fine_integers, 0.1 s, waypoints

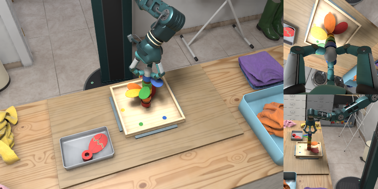R 614 69 229, -1 1 -100, -12 99 1, 27, tips 0 -22 136, 19 11 136, -19 11 136. Camera 1278 -95 966, -61 13 -78, 18 98 3
61367,6949,22893,1879,-31287,-98,2744,0,-2198,13556,1948,1125,13557,-1869,1079,13563

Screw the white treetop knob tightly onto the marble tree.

61355,6944,23047,-3047,-31273,47,1283,0,-1212,12958,548,325,12654,-472,281,12571
